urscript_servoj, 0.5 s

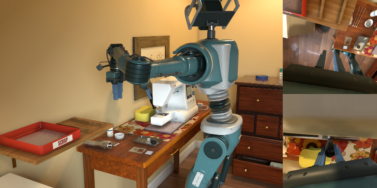R joints 81 36 -92 65 -93 99 13, 516 -302 950, -29 -15 -95, -29 96 -6, 25. L joints 91 77 -79 123 96 -99 46, 359 328 1095, 1 0 -100, 1 -100 0, 24. Torso joints 470. Base. Camera -365 1397 1382, 48 -85 -21, -87 -49 -2
servoj([1.4071, 0.6332, -1.6110, 1.1325, -1.6251, 1.7194, 0.2253]) # right
rq_move(196) # right
servoj([1.5836, 1.3478, -1.3786, 2.1395, 1.6836, -1.7339, 0.8078]) # left
rq_move(199) # left
set_torso([0.470])
set_base([0.000, 0.000, 0.0000])

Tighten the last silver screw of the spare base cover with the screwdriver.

servoj([1.4340, 0.6264, -1.6595, 1.1191, -1.5943, 1.7016, -0.8810]) # right
rq_move(254) # right
servoj([1.5855, 1.3476, -1.3772, 2.1390, 1.6855, -1.7364, 0.8080]) # left
rq_move(198) # left
set_torso([0.469])
